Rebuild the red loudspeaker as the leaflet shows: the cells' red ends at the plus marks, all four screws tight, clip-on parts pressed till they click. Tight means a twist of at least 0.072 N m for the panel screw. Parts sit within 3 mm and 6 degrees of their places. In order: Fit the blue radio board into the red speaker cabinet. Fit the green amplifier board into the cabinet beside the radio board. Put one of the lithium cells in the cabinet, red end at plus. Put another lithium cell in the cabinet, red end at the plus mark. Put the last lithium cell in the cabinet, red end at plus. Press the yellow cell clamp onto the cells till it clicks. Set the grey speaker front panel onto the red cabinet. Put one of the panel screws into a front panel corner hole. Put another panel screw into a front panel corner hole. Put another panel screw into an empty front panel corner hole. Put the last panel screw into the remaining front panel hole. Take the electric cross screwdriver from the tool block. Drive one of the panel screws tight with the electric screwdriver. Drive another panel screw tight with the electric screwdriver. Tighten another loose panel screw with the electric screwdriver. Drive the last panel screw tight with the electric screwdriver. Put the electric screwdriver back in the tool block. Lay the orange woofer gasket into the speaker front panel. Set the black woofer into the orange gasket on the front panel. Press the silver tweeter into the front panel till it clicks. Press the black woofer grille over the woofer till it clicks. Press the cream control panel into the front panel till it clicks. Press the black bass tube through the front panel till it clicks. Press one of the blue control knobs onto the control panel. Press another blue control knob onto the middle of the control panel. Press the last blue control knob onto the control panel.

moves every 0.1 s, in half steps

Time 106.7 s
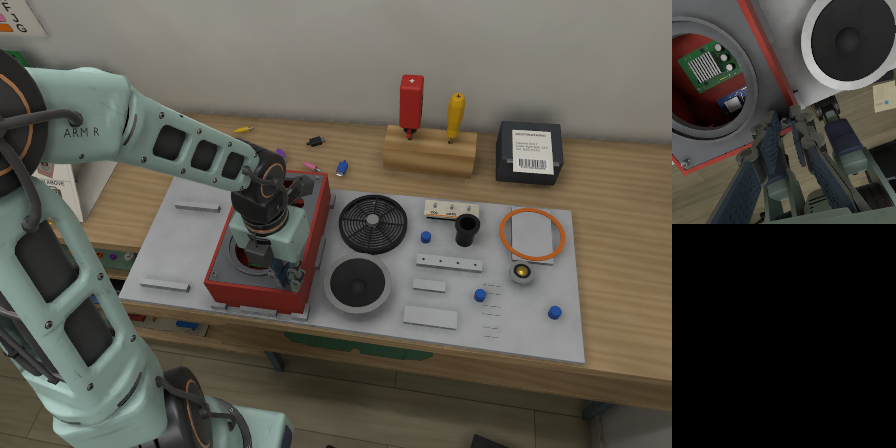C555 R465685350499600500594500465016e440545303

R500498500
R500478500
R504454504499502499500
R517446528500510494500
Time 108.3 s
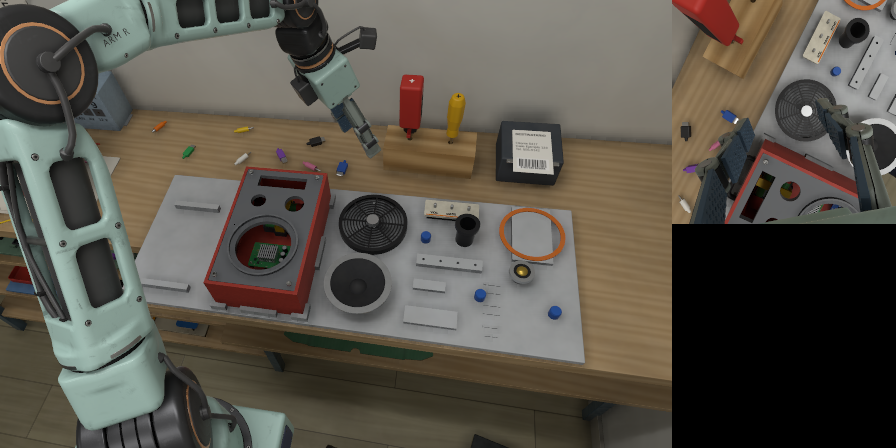C555 R498660409530595505549490413075e431562334

R551480591515528487500
R554482591515528487500
R549486588516526488500
R543496572515522490500
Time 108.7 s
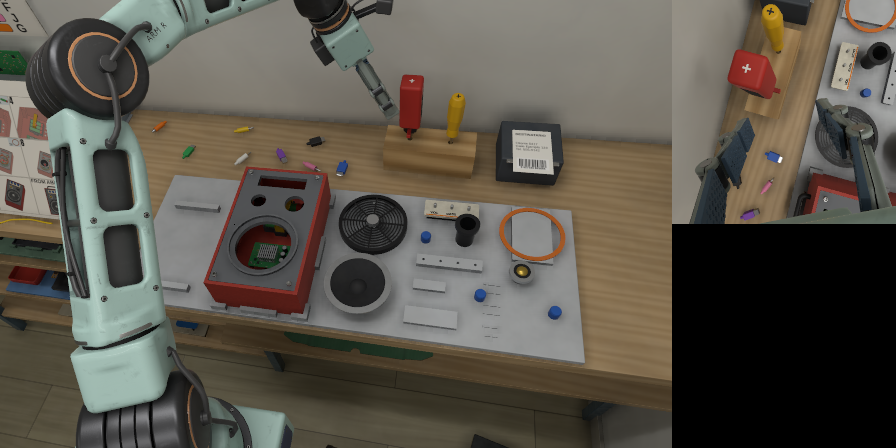C555 R509656429539592508528496404075e434575348

R531502553512516492500
R517504528
hold
R500498500
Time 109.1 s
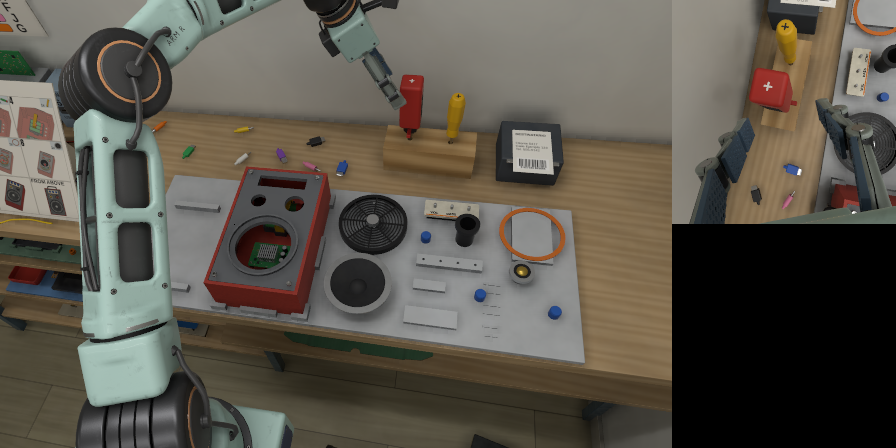C555 R512657434542590509523498403075e437582353

hold
R500500500501496499500
R506500495501480499500e495480486
R512500492500460500500e506462473
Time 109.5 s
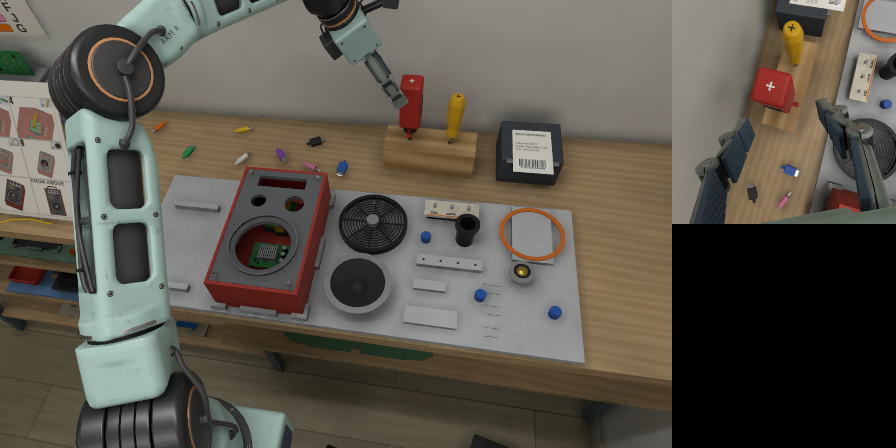C555 R513657433541590514534499406075e436580352

R515498490500452500500
R515500490501450501500
R512500492501450501500
R513498491500452500500
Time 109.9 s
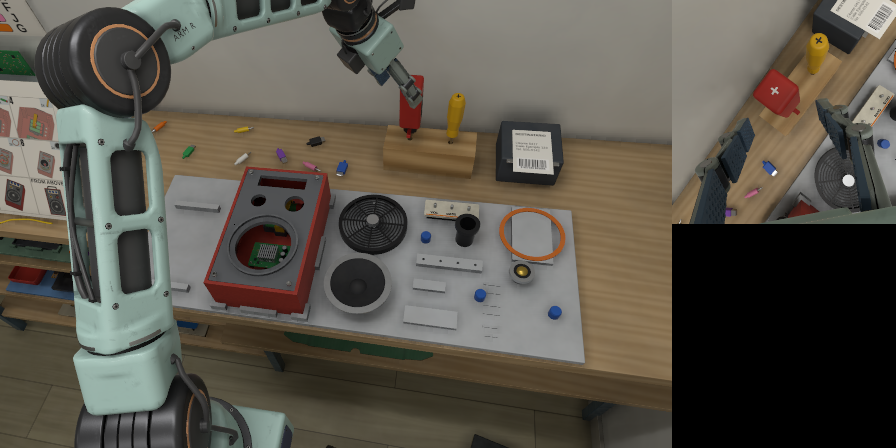C555 R516657431533590528566500425075e443569344

R513500491500452500500
R513500491500450500500
R512500489500450500500
R513500491500450500500
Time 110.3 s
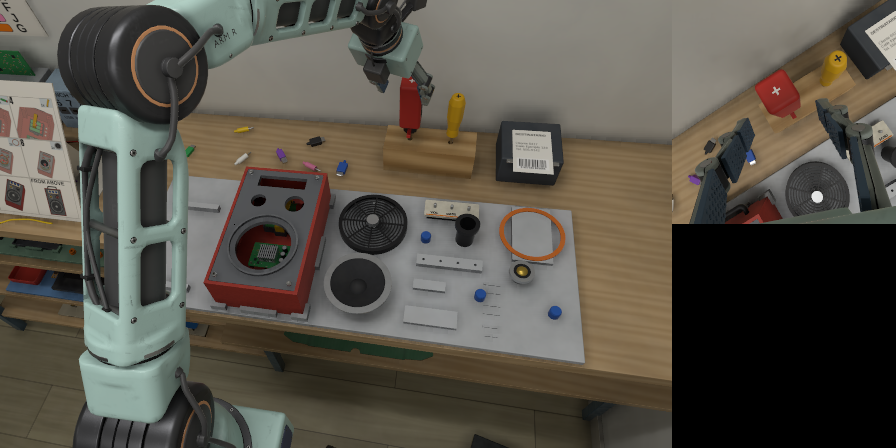C555 R519657429522590538587499451075e454564336

R513504491501452501500
R512508492501458501500
R507506493500476500500
hold
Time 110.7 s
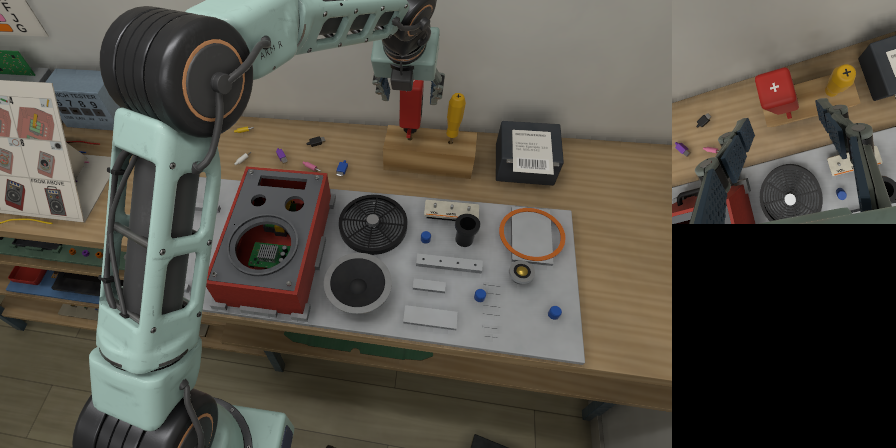C555 R521658428509590543598500478075e465563332

R497500500500498500500
hold
hold
R502522509
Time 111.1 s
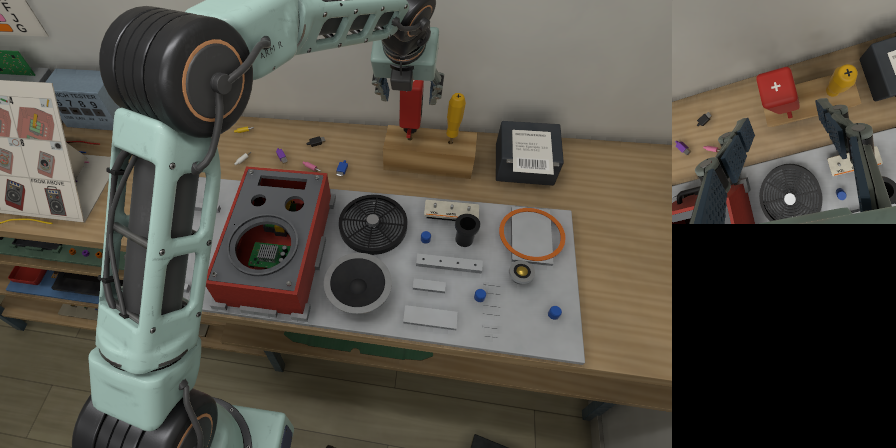C555 R521658428509590543598500479075e465563332

R505544520499500501486
R508560527
R510562529
R507562529
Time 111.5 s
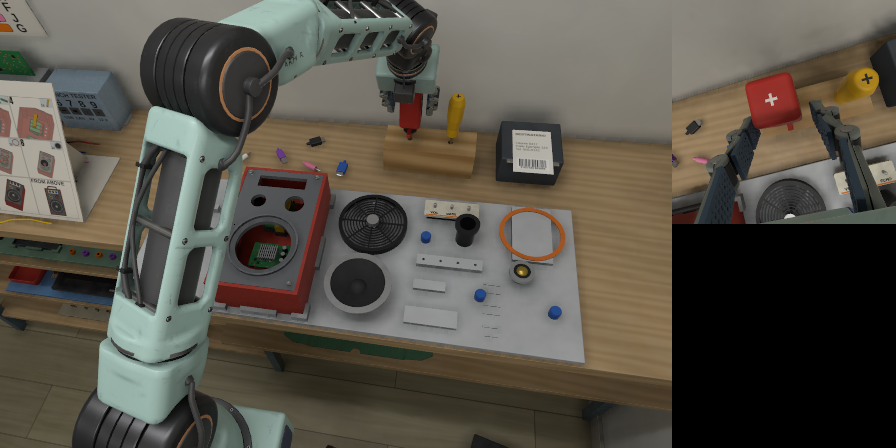C555 R522670433509590542598501479061e468570339

R506558527
R504546523
R503534516
R502516509
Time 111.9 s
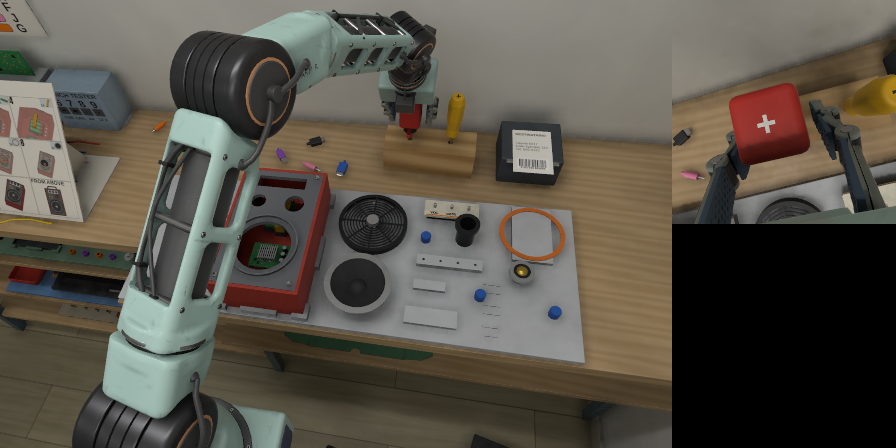C555 R523681438509590542598500479061e471577344

hold
R500500500
R499500499500500500470
hold
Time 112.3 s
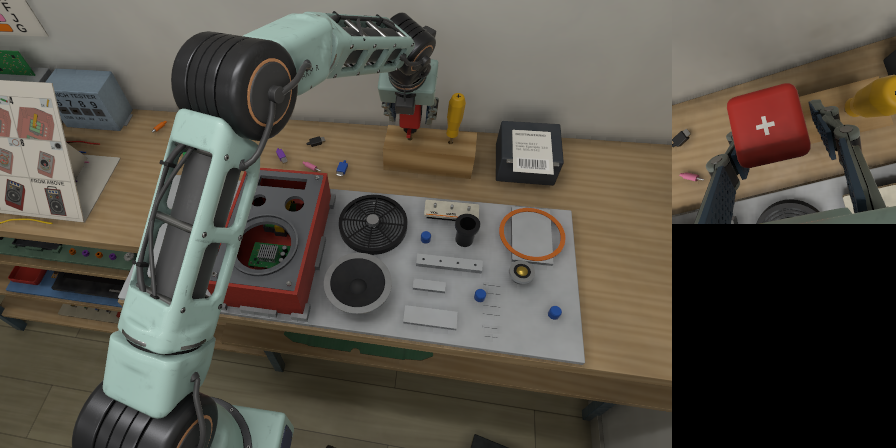C555 R523681438509590542598500479057e471578345

R500500500
hold
hold
hold
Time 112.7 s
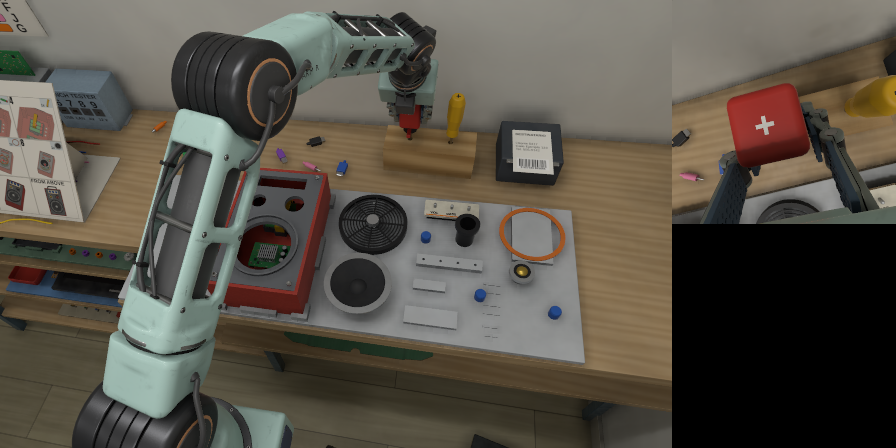C555 R523681438509590542598500479041e471578345

hold
hold
R500472500
R500438500
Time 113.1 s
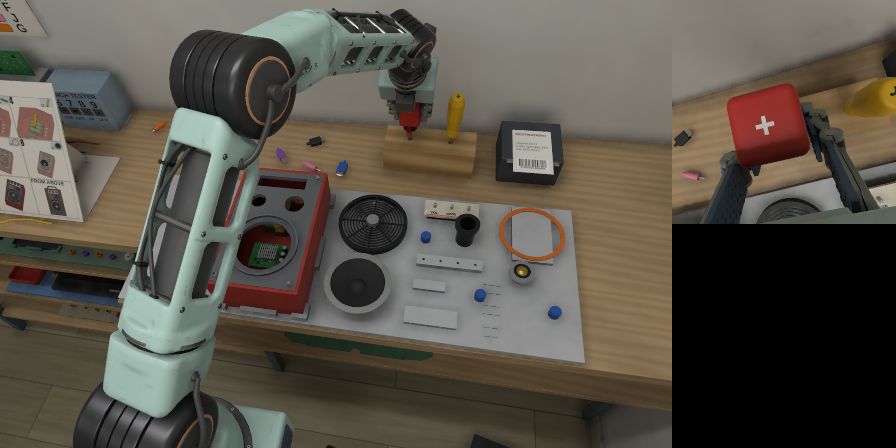C555 R523680438509590542598500479041e471577344

R500404500
R500392500e477470480
R499398499
R495410497
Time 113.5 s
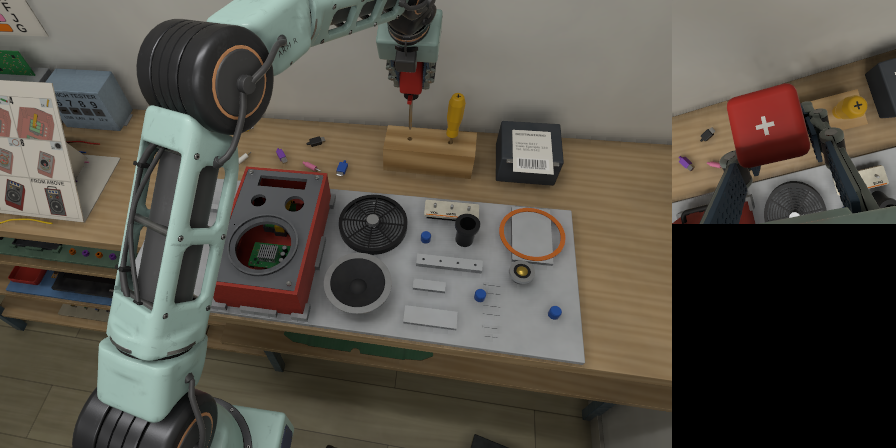C555 R523656438509590542598500479041e467571340

R474436491500506500500
R446460484500514500500
R418476477501520499500
R400486472500522500500
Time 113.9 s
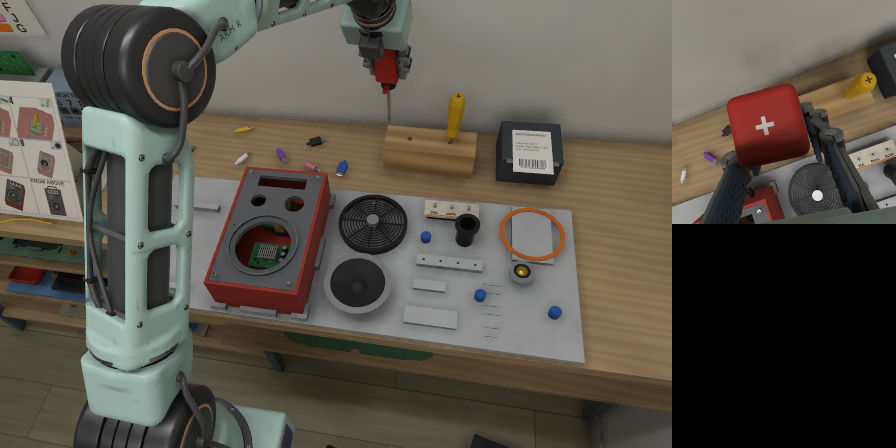C555 R509648434514590542595500468041e457562334

R395494470499524501500
R398498470499524501500
R395500470497524500500
R395500470497524500500
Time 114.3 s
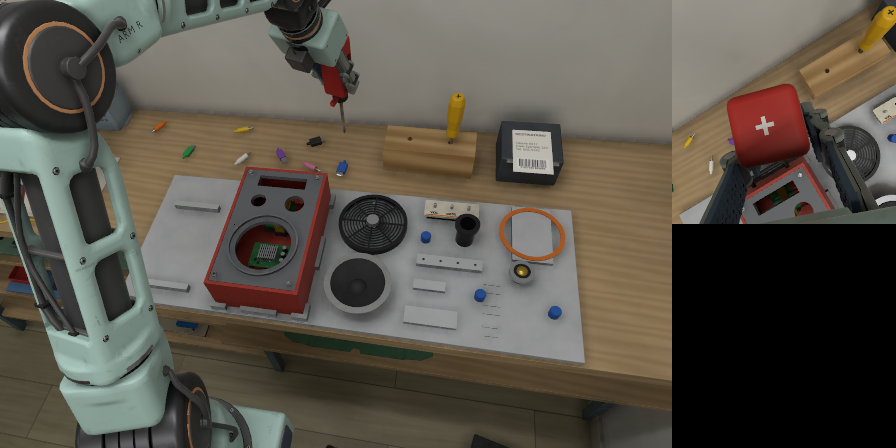C555 R487647427521590538587500451041e440555325

R394502471499524501500
R395504470499524501500e432492472
R397504469497526500500
R395506470497526500500
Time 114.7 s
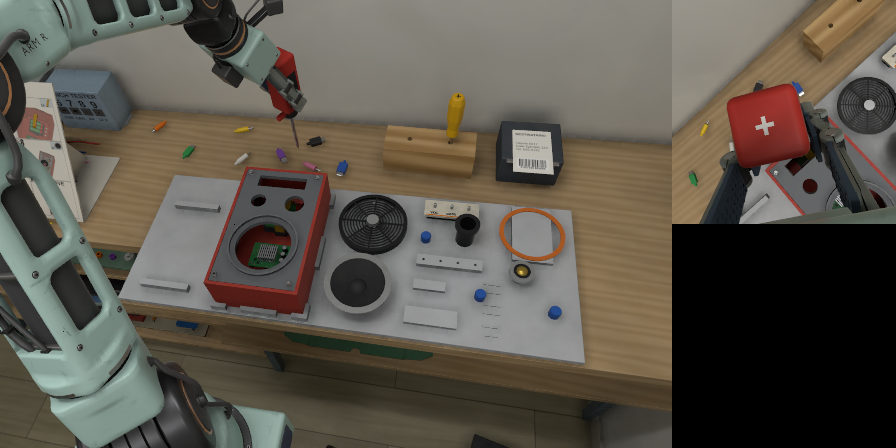C555 R464648420528590533576500435041e426553318

R395508470499524501500
R401512470499522501500
R419516476499518501500
R444518485499514499500
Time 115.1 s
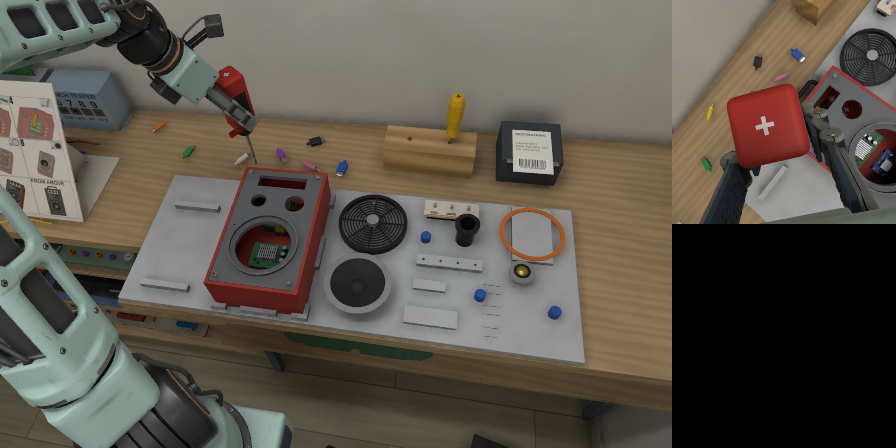C555 R444651414533590527565499424041e415554314

R475510493
R492502497
R499498499500500503500
R500498500
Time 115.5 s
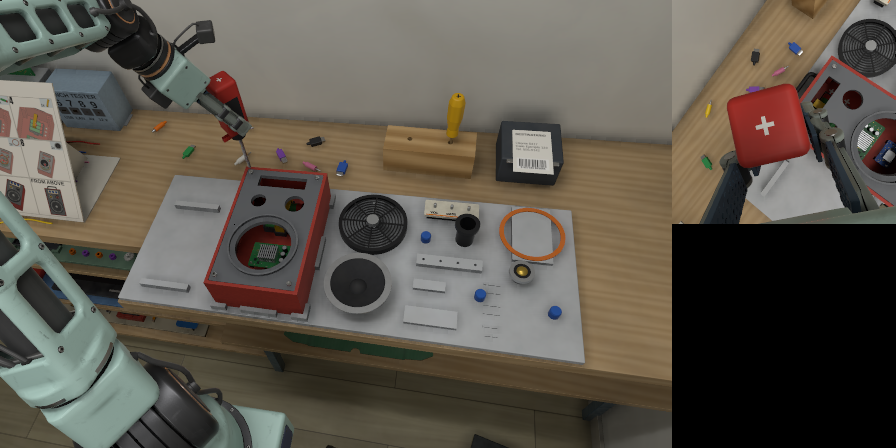C555 R442652414533591526564499423041e412555314

hold
hold
R500504500
R500510500501500499500
R497510500
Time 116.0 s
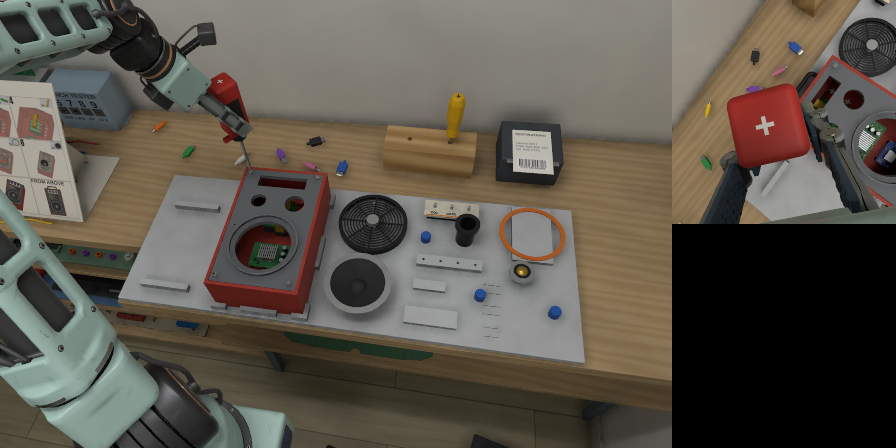C555 R442654414533590527564499423041e412555314

R499508499
R500508500
R501510501
R501510501
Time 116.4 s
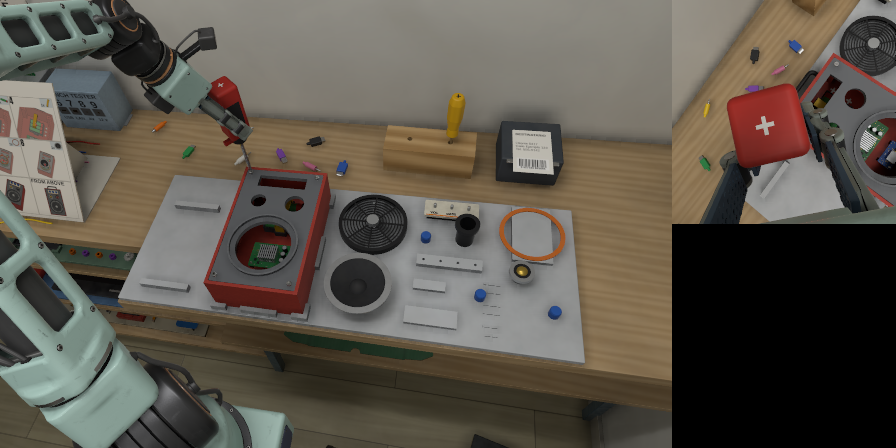C555 R442655414533590527564499423041e411555315

R501512501
hold
R501514501
hold
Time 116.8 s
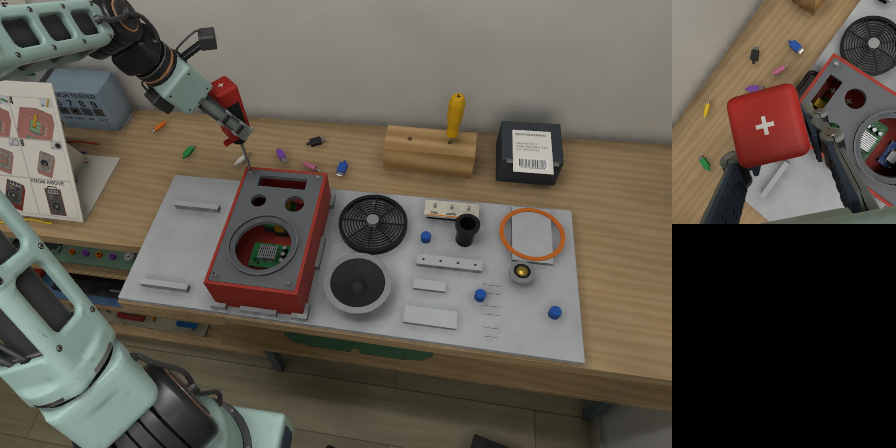C555 R442655414533590527564499423041e411556315

hold
hold
hold
R501514501
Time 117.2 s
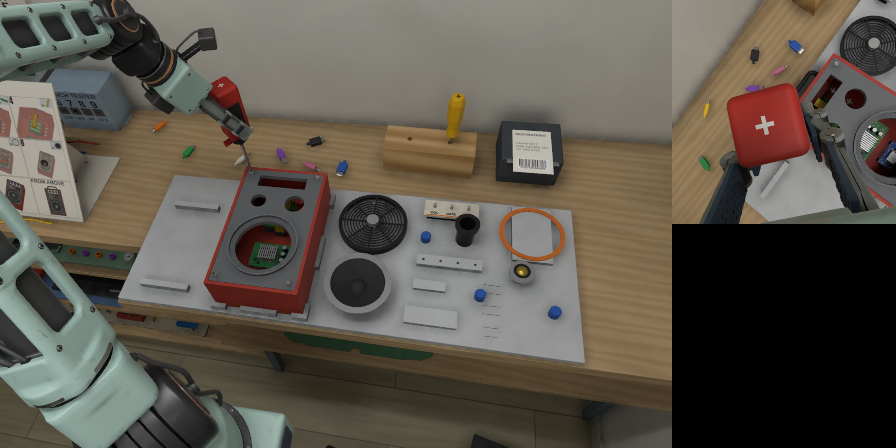C555 R442655414533590527564499423041e411556315

hold
hold
R501514501
hold
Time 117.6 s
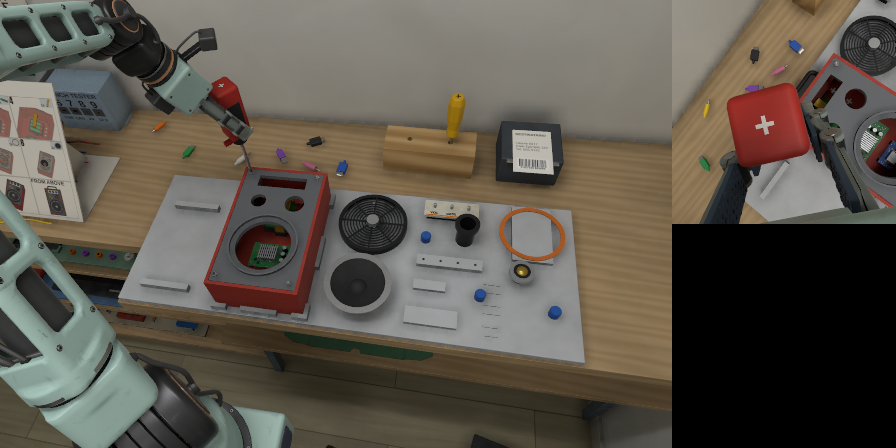C555 R442656414533590527564499423041e411556315

R501514501
hold
R501514501
hold
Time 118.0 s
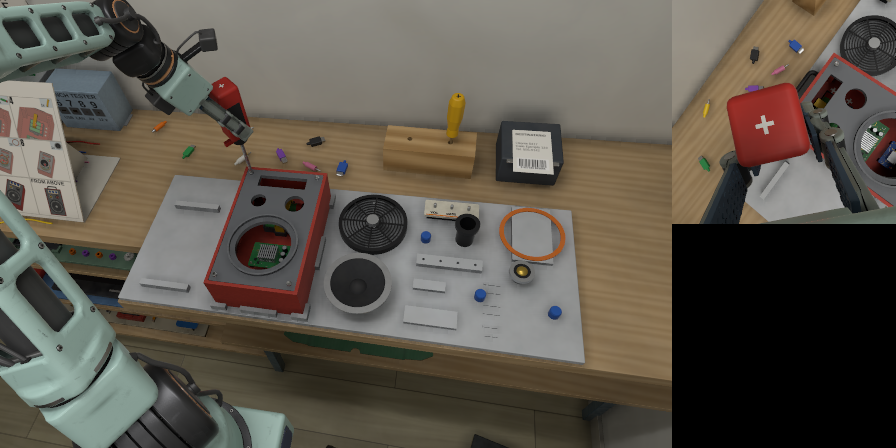C555 R442656414533590527564499423041e411556315

R501514501
hold
hold
hold
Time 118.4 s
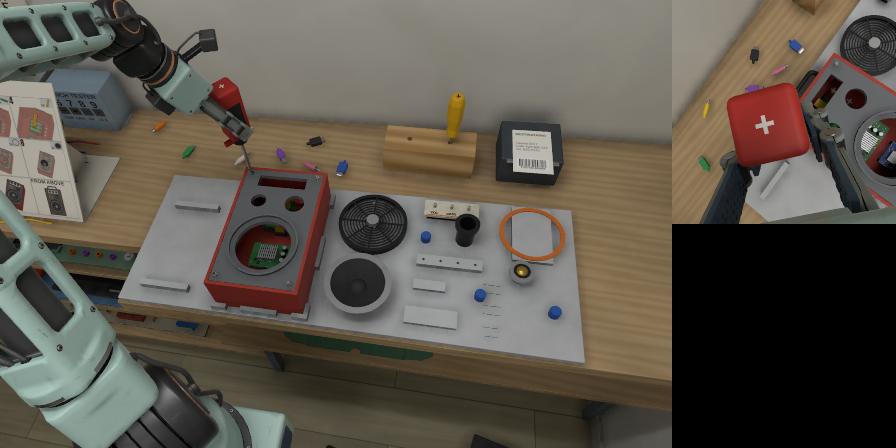C555 R442656414533590527564499423041e411556315

hold
hold
hold
hold
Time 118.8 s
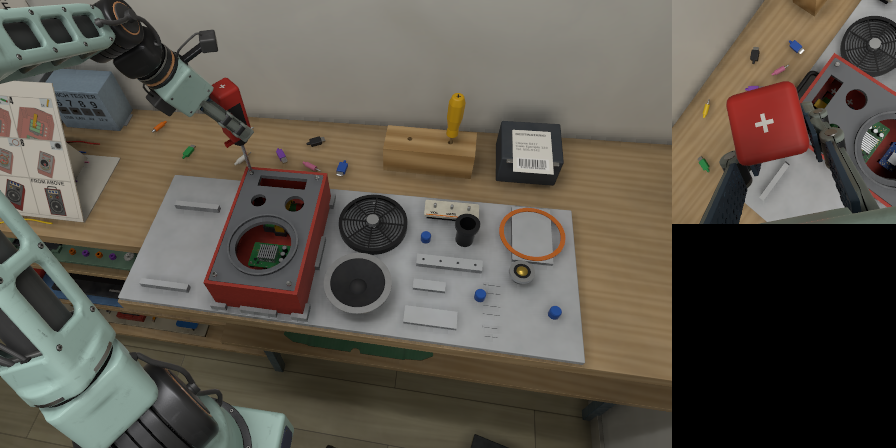C555 R442656414534590527564499423041e411556315

hold
hold
hold
hold
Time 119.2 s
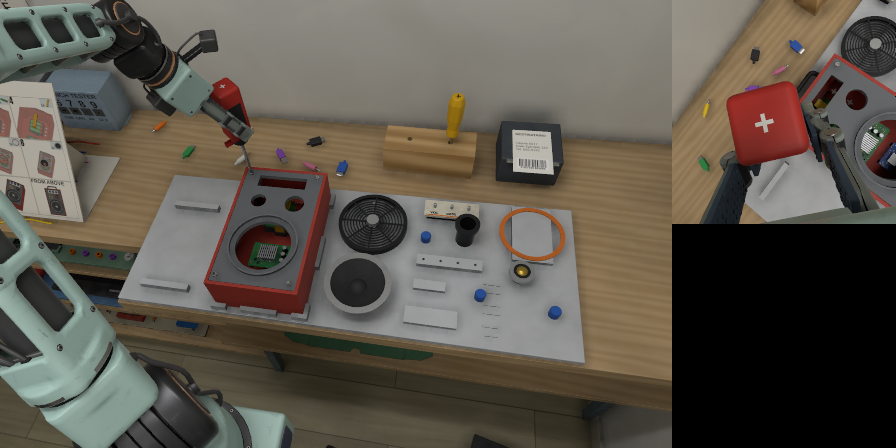C555 R442656414533590527564499424041e411556315

hold
hold
hold
hold
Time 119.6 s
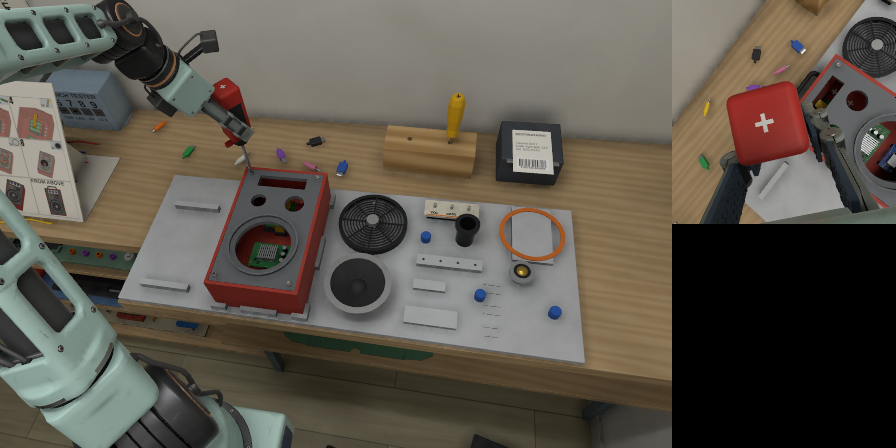C555 R442656414533590528566500424041e412555315

R497504500500504500500
R499498499500502500500
R499496499500490500500
R499494499500480500500
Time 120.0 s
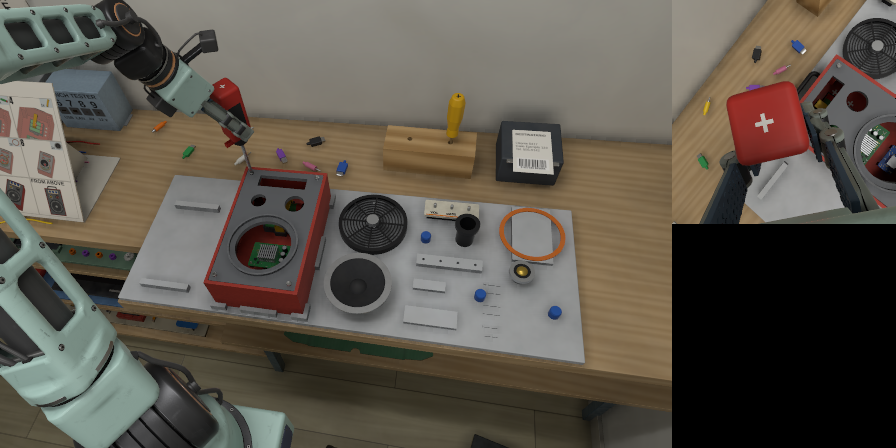C555 R442656414532590529568499426041e412555314

R499488499499484501500
R500484500
R500488500
hold
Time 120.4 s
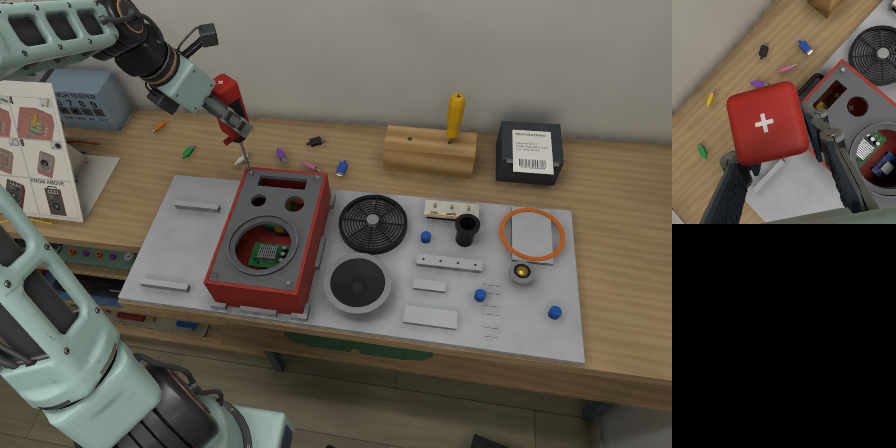C555 R442654414530591530573499431041e415553313

hold
hold
R499482490501508499500
R497466476501518499500
